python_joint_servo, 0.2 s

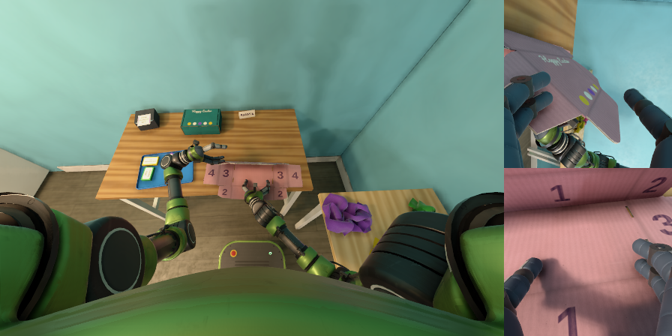R joints -41 -19 98 -25 -16 133, 469 -27 20, 86 -17 -48, -15 -99 8, 98, tips 0 -59 145, 12 55 147, -12 59 146. L joints 20 8 79 115 -98 91, 539 138 196, 21 -94 -25, 5 -25 97, 78, tips 0 48 146, 12 -48 147, -12 -46 146. Torso joints 640. Base. Head 0 61. Camera 97 1 848, 49 0 -87, 0 -100 0
right.servo_j([-0.715, -0.323, 1.706, -0.433, -0.271, 2.322])
right.gripper.move(0.098)
right.move_thumb(0.000, -0.059, 0.145)
right.move_index(0.012, 0.055, 0.147)
right.move_middle(-0.012, 0.059, 0.146)
left.servo_j([0.343, 0.146, 1.384, 2.010, -1.702, 1.581])
left.gripper.move(0.078)
left.move_thumb(0.000, 0.048, 0.146)
left.move_index(0.012, -0.048, 0.147)
left.move_middle(-0.012, -0.046, 0.146)
torso.move(0.640)
base.move(0.000, 0.000, 0.000)
head.move(0.000, 1.060)

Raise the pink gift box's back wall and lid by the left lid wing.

right.servo_j([-0.714, -0.321, 1.699, -0.426, -0.284, 2.315])
right.gripper.move(0.096)
right.move_thumb(0.000, -0.057, 0.145)
right.move_middle(-0.012, 0.055, 0.146)
left.servo_j([0.386, 0.009, 1.489, 1.987, -1.697, 1.546])
left.gripper.move(0.079)
left.move_index(0.012, -0.047, 0.147)
left.move_middle(-0.012, -0.048, 0.146)
head.move(-0.003, 1.060)
